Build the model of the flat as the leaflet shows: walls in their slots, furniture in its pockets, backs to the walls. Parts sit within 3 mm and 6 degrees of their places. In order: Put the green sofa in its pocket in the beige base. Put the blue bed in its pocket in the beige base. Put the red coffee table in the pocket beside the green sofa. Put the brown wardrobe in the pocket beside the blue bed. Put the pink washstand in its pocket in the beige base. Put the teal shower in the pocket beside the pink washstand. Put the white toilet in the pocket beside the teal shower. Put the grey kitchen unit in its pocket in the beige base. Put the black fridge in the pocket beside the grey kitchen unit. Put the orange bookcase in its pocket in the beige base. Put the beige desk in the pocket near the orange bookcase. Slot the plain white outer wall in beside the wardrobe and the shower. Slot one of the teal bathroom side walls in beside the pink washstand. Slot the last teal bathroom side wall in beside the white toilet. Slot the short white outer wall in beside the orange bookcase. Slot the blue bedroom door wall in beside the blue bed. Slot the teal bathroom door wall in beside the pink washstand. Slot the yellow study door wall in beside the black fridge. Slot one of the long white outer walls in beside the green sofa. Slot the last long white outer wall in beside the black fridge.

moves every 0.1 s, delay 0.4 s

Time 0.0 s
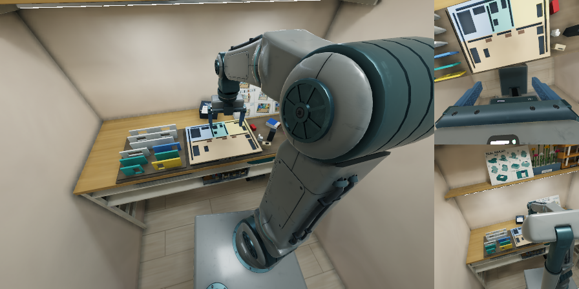C550 R510598360500600500600500509110e533517278

hold
B502500495
B507500482
B514500463
R501500502 B520499445
B525498433
R502500501 B527498428
B527498430
B524498437
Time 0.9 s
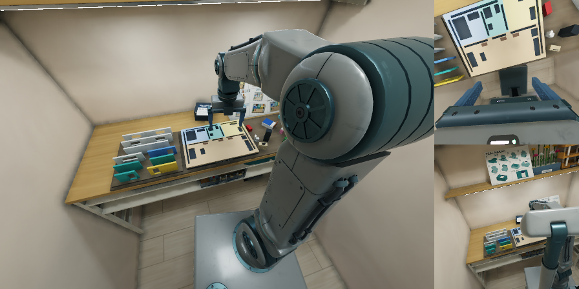C550 R511598361500600500600500509110e533517277

R500500499 B520499448
B514499464
B507500483
R498499498 B505500503
B509500524
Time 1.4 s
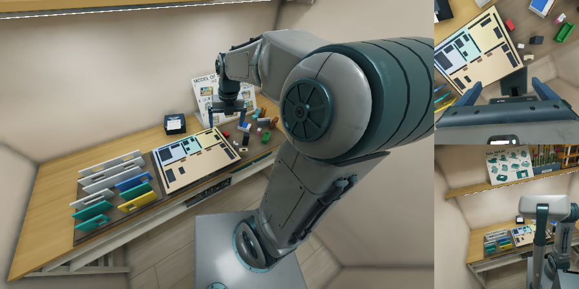C550 R511598361499600500600501509110e533517277

B518500544
R499501502 B525501559
B529502568
R499500500 B530502571
B528502565
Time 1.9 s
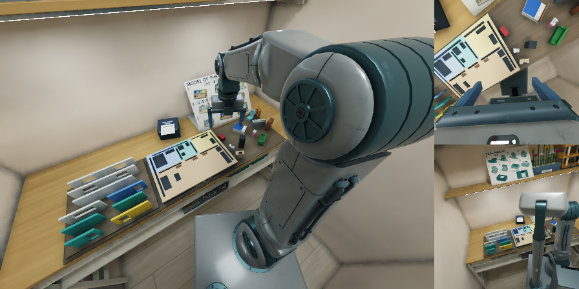C550 R510598360499600500600501509110e533517279

B523501553
B516501537
B507500517
hold
R502500500
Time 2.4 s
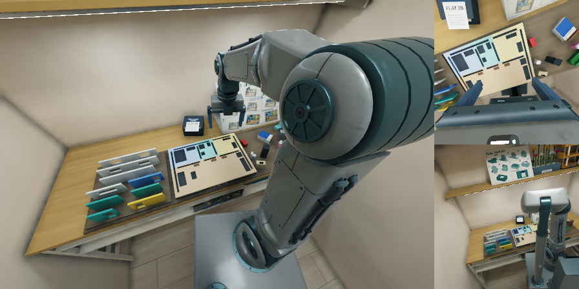C550 R510598360500600500600500509110e533517278

hold
hold
hold
hold
hold
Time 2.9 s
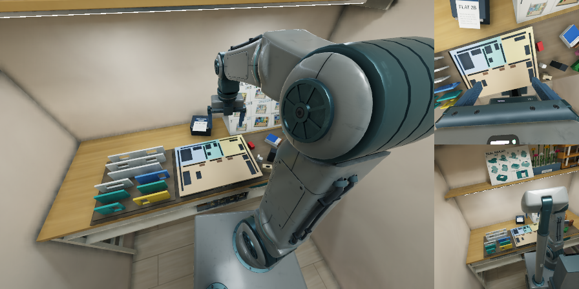C550 R511598361500600500600500509110e533517279

R510495500500500500478
R522491499500499500500
R541495499500494500500
R556504499500489500500
R566511499500485500500
R569515498500482500500
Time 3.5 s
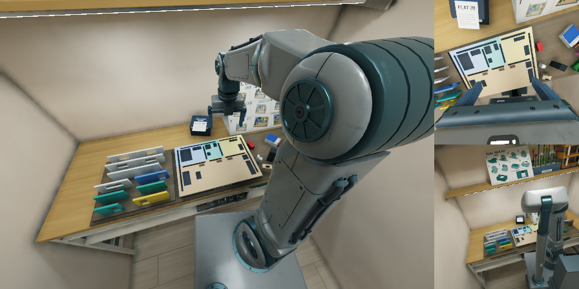C550 R513597361500600500600500509091e535517277

R569517498500481500500
R569517499499481499500
R569517499500481499500
R569517499500480499500
R568517498500480499500
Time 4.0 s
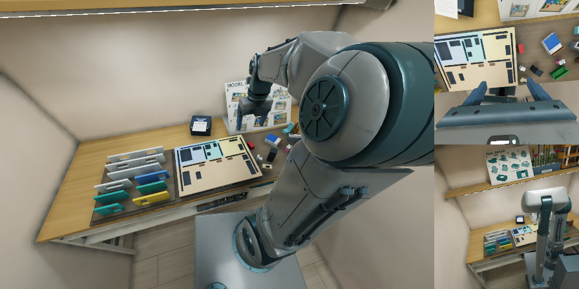C550 R546602360499600500594501535088e538517277

R568518499500480499500
R566523499500481500500
R563530499500483500500
R550542499500488499500
R535551500500494499500
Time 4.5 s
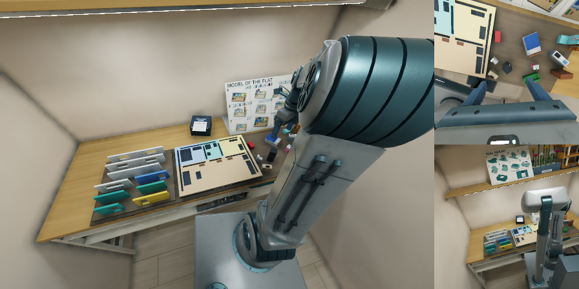C550 R581610360500600500577500564088e542519289

R517553500
R506547500
R500534500
R499522500e502507512
R499511500e499503507
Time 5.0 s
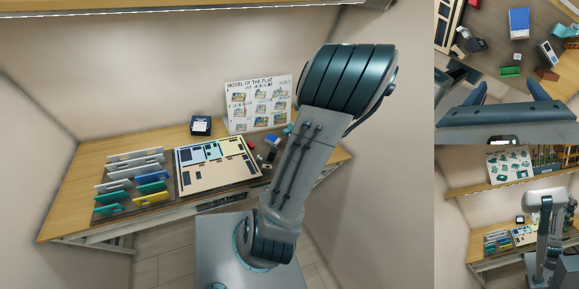C550 R603632360500600499564501577088e551526307

hold
hold
hold
hold
R501507501501499500500
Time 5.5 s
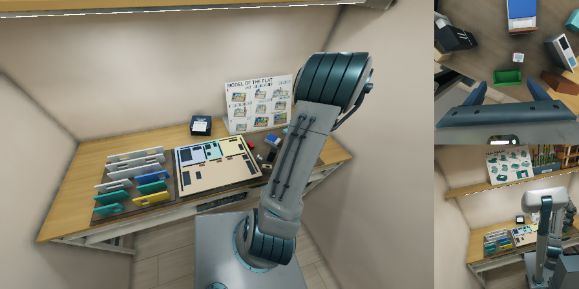C550 R603642360500600500564500576088e553530312

R502515502
R502523501501499501500
R501524501
R500520499
R500513500
R499506500
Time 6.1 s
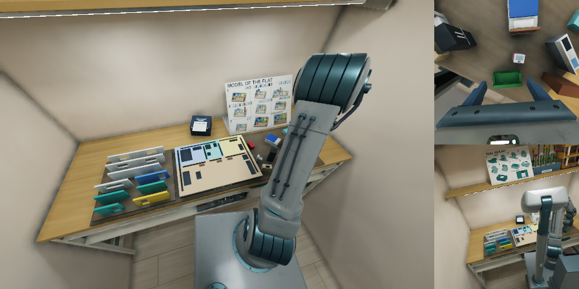C550 R604646360500600501564500577088e555531315

R500502500
hold
hold
R500500500500500500475
hold
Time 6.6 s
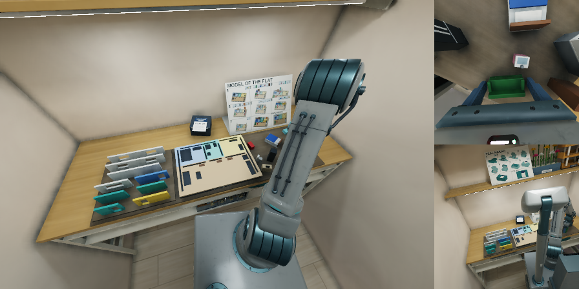C550 R604654360499600501563500577088e557534318

hold
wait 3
R500488500
R500473500
R497454499
R490444498500501500500
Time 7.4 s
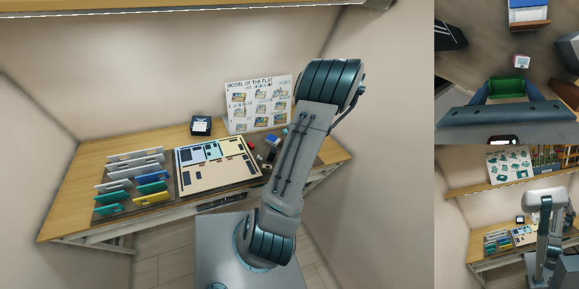C550 R604654360499600501563500577072e557534318

R471450494500506500500
R450465489500513500500
R435484486500522500500
R430496485499530500500
R429504485499535501500
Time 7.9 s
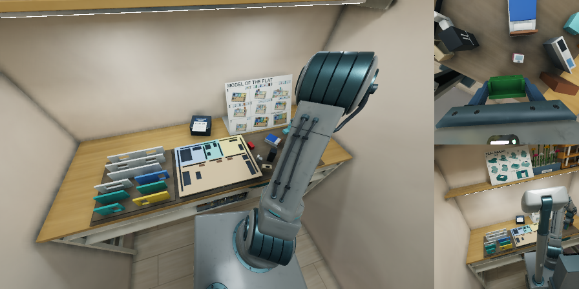C550 R601635360500600502564499577072e549525305

R429506485500538501500
R430506485500538500500
R430506485500538500500
R430506485500538501500
R430505485500538501500
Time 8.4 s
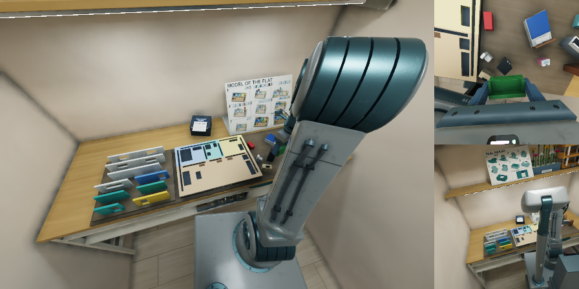C550 R565630351500600501594499533072e539518286

R430505485500539501500
R429506485500539501500
R429506485500538501500
R429506485500538501500
R429506486500538501500
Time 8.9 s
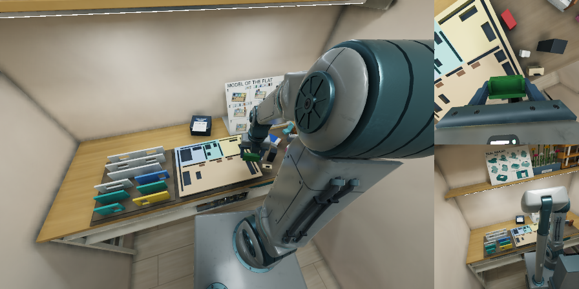C550 R533633344501600501597499475072e536517277

R429506486500538501500
R429507486500535501500
R432509486500530501500
R440513488500521501500
R452516491500512501500e468510511
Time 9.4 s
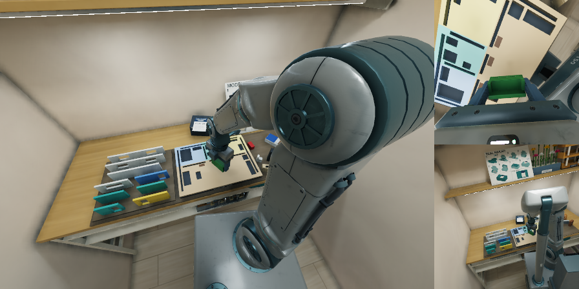C550 R494636335501600500556500417072e528518280

R470517495e474508509
R486515498
R496509500
hold
R500500500
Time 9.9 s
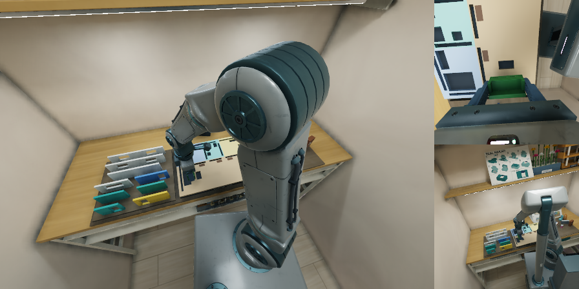C550 R468641329501600500528500404072e513522287

hold
hold
hold
hold
R501501498
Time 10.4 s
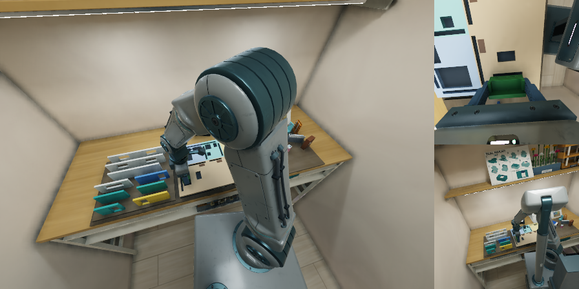C550 R466645329500600500527500404072e511523288

R501502497
R501504497
R500505499
R500506500
R500506500
R500506500
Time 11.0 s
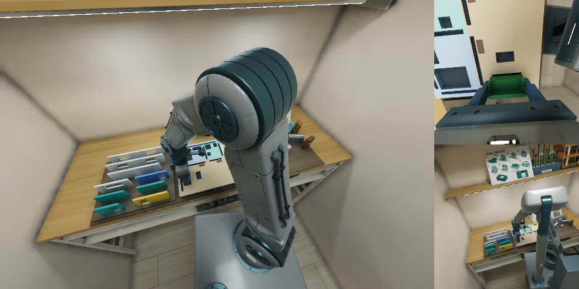C550 R466646328500600500527500404072e511523288

R500505500
R500505500
R500506500
R500506500
hold
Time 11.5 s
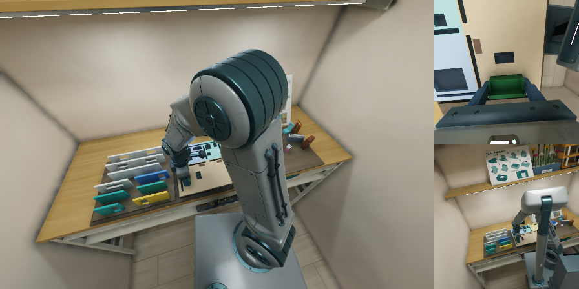C550 R466649328500600500527500404072e509524290

hold
R500500500
hold
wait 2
R500500500500500500510
R500500500500500500506
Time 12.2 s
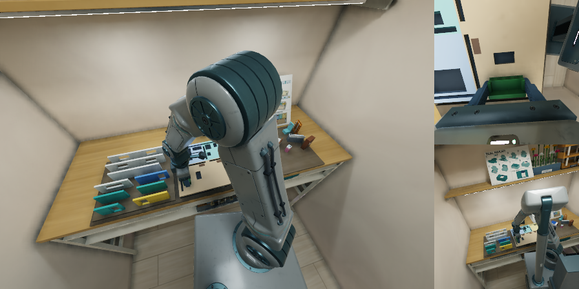C550 R466650328500600500527500404072e508524290

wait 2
R500498500
R500489500
R502477501
R510461505
R521452511500502500500
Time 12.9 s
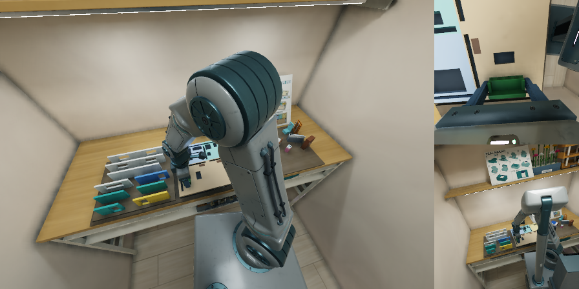C550 R466650328500600500527500404078e508524290

R538461520500505500500
R553479527500509499500
R562495532500514499500
R564502533500517500500
R564505533500518500500
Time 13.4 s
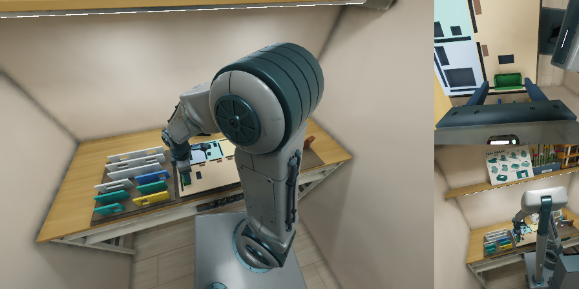C550 R472634331500600500526500403078e521519282

R563506534500518500500
R563506533500518500500
R564506533500518499500
R564506533500518499500
R563506533500517499500
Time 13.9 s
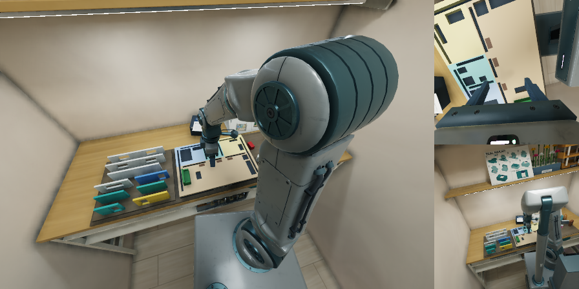C550 R503632348500600500500500400078e527519285

R563506533500517500500
R563506533501518500500
R564506534501518500500
R563506533501517499500
R563507533500516499500
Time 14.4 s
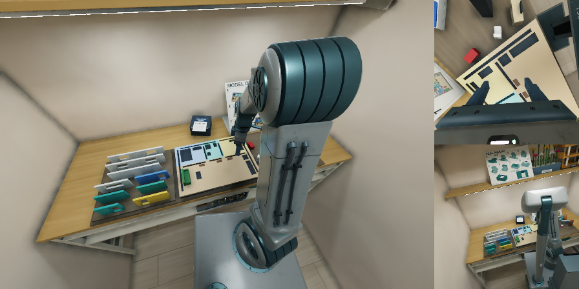C550 R535635365500600499470499405078e529522299

R561508532500515500500
R553509528500511500500
R543510522501506500500
R528511515
R517511509501501499500
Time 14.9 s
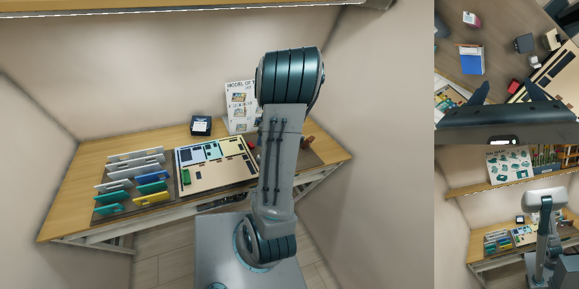C550 R567639382500600500442499418078e536532319

R507507504
hold
R499500500500500500500
R499500500
hold
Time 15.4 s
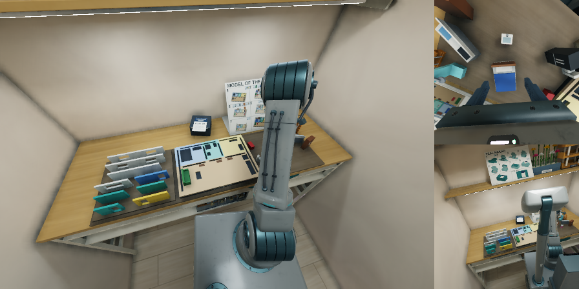C550 R583644391500600500436500424078e542539328

R500506500500500500494
R499517500
R499524500
R500523500
R501515499
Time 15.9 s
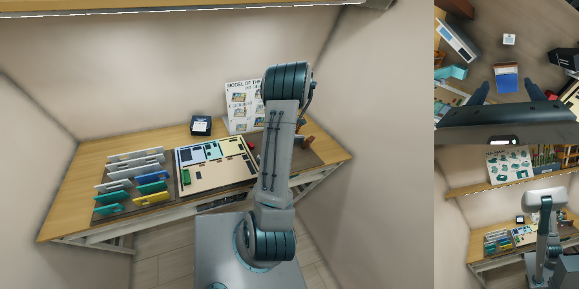C550 R583645391500600500436500424071e542539329

R500507500
hold
R500500500
hold
hold
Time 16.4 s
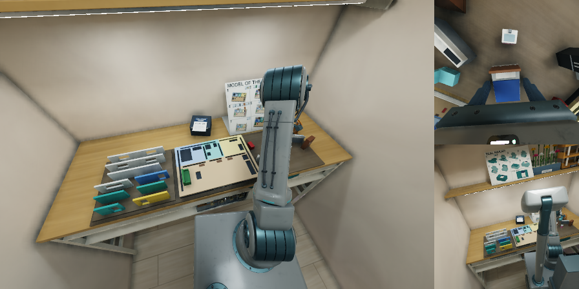C550 R583654391500600500435500424072e543543332

hold
R500500500500500500475
hold
hold
hold
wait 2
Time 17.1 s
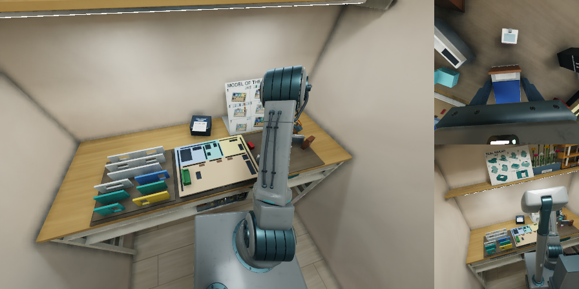C550 R583654391500600500435500424055e543543332

R497489499
R491479498500499500500
R472473494500493500500
R453476489500485500500
R441484487500473500500
R439491486500464500500
R439497486499459500500
R439498486499457500500
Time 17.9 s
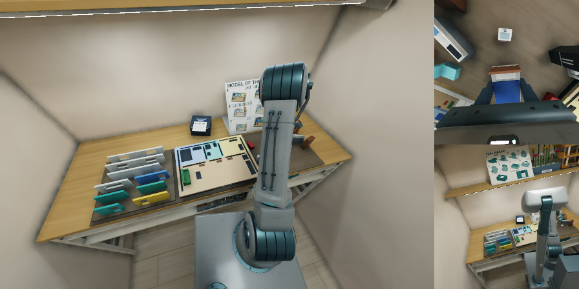C550 R573645388500600500443500418055e538536325

R439498486499457500500
R439499486500457501500
R439499486500458501500
R440499486500458500500
R440498487499458500500
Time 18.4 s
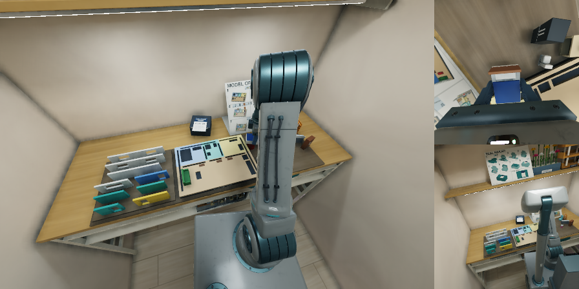C550 R545643382500600500502500400055e530529313

R439498487499457500500
R439498487500457500500
R440499486500458501500
R440499486500458501500
R440499486500458500500
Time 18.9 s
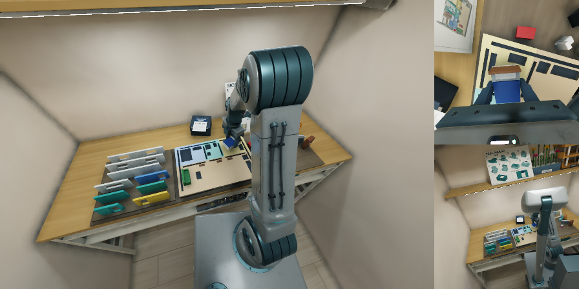C550 R515642374501600500569500428055e524527308

R438499487500460500500
R439501486500464500500
R445504488500474501500
R455507490500485501500
R471510493
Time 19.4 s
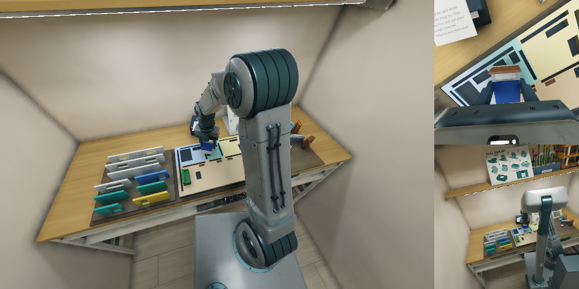C550 R481641367501600501600499501055e517528308

R486511496500499500500
R495507499
hold
hold
hold
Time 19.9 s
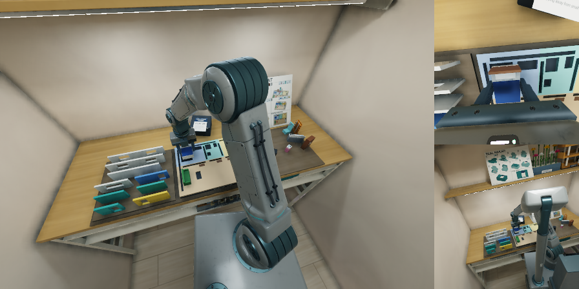C550 R461645362500600501596500527055e509532311

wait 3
R500502500
R500504500
R500505500
R500505500
R500505500
R500505500
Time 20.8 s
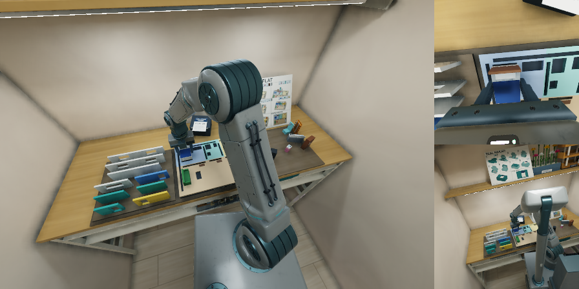C550 R461646362500600501596500527055e508533312

R500506500
R500505500
R500503500
hold
hold
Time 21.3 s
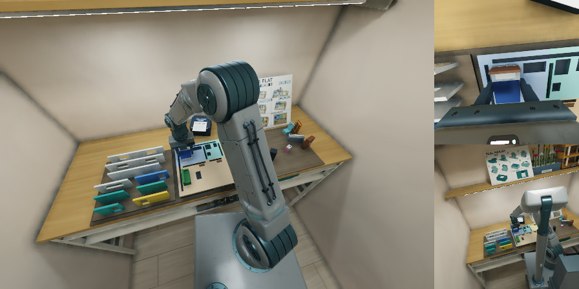C550 R461650362500600501596500527055e507534313

R500500500
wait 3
R500500500500500500510
R500500500500500500507
hold
hold
R501496500
R502486500
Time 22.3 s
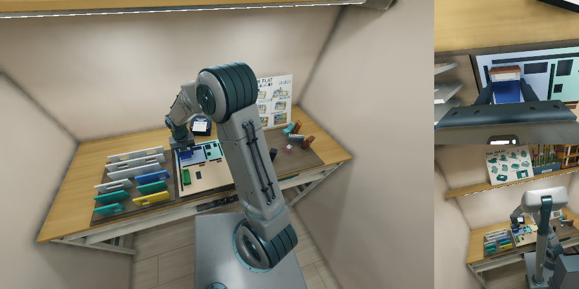C550 R461650362500600501596500527063e507534313

R509476502
R526470506500499501500
R546473509499498500500
R560484512499497500500
R565495513500496500500
